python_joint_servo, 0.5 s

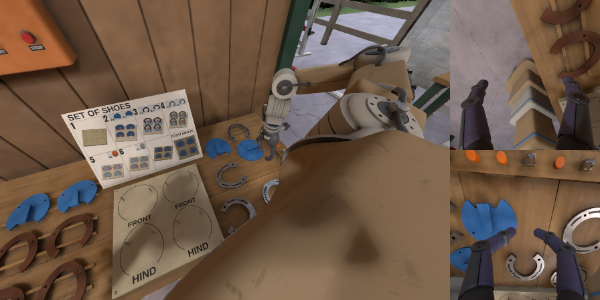R joints 103 95 -122 119 -73 -10 -40, 205 -504 65, 0 0 -100, -89 45 0, 30, tips 0 -24 146, 0 23 146. L joints 105 47 -123 124 -66 -4 -67, 308 309 98, 0 0 -100, 64 -77 0, 126, tips 0 75 146, 0 -74 147. Torso joints 535. Base. Head -51 50. Camera 66 -62 600, 40 -51 -76, -78 -62 0
right.servo_j([1.800, 1.654, -2.132, 2.076, -1.269, -0.182, -0.705])
right.gripper.move(0.030)
right.move_thumb(0.000, -0.024, 0.146)
right.move_index(0.000, 0.023, 0.146)
left.servo_j([1.836, 0.822, -2.145, 2.161, -1.155, -0.068, -1.169])
left.gripper.move(0.126)
left.move_thumb(0.000, 0.075, 0.146)
left.move_index(0.000, -0.074, 0.147)
torso.move(0.535)
base.move(0.000, 0.000, 0.000)
head.move(-0.897, 0.867)

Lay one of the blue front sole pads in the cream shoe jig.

right.servo_j([1.765, 1.485, -2.120, 1.838, -1.207, -0.082, -0.818])
right.gripper.move(0.031)
base.move(0.000, 0.000, 0.001)
